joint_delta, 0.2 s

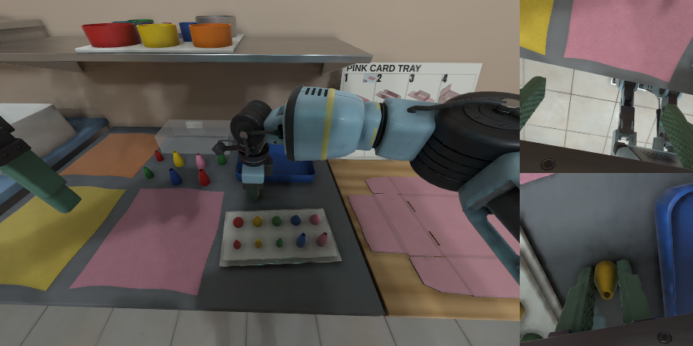R joints 131 6 -102 80 -79 81 -18, 527 26 18, 1 1 -100, 100 1 1, 22. L joints 16 121 51 127 -47 95 -123, 327 283 237, 0 0 -100, 0 -100 0, 110. Torso joints 348. Base. Head 2 44. Camera 216 2 392, 72 2 -70, 3 -100 0

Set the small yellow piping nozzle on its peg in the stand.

R502500502500502503500495
